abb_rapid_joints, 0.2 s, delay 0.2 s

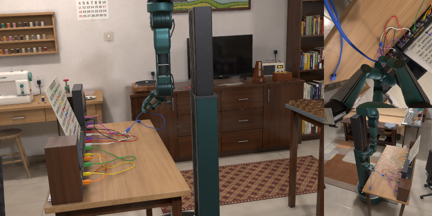R joints 92 -2 110 8 -110 -114, 186 -255 118, 68 32 -67, 60 28 75, 16, tips 0 30 107, 8 5 153, -9 5 153. Torso joints 792. Base. Camera 183 1848 628, -4 -97 -23, -100 6 -5
MoveAbsJ [91.6,-2.4,109.8,7.9,-109.6,-114.4], vmax, fine, tool0;
g_MoveTo 16.3;
Set_thumb [0.0,29.6,106.5];
Set_index [8.2,4.7,152.7];
Set_middle [-8.8,5.1,153.1];
Set_torso [791.9];
Set_base [0.0,0.0,0.0];

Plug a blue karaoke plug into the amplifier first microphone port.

MoveAbsJ [89.5,5.2,96.9,4.0,-102.4,-113.7], vmax, fine, tool0;
g_MoveTo 1.0;
Set_thumb [0.0,29.1,105.1];
Set_index [6.0,3.8,151.4];
Set_middle [-5.6,3.0,151.7];
Set_base [-0.1,0.3,0.0];
